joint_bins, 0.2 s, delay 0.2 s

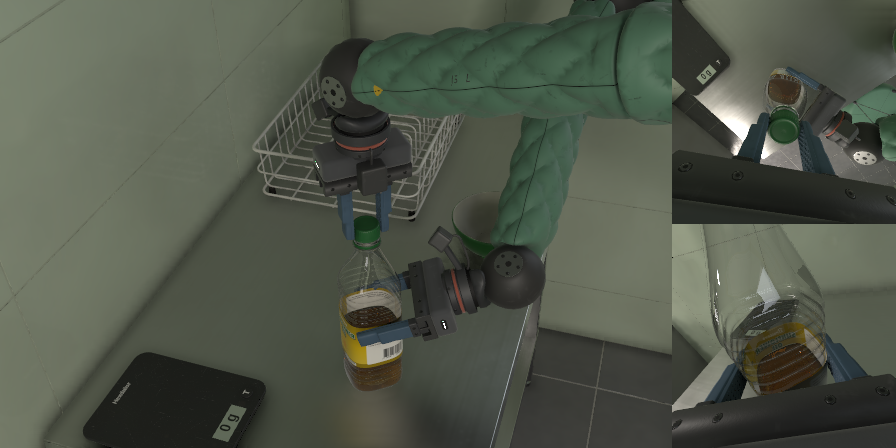R joints 102 -8 -116 86 -161 62 -68, 846 395 981, 89 36 -27, 37 -93 0, 78. L joints -38 144 27 89 133 -70 151, 840 393 1141, 0 0 -100, -78 -62 0, 35. Torso joints 613. Camera 548 1164 1783, 31 -73 -61, -93 -35 -6

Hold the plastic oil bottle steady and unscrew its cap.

128 128 128 128 128 128 128 171 127 123 140 129 121 119 136 1 129
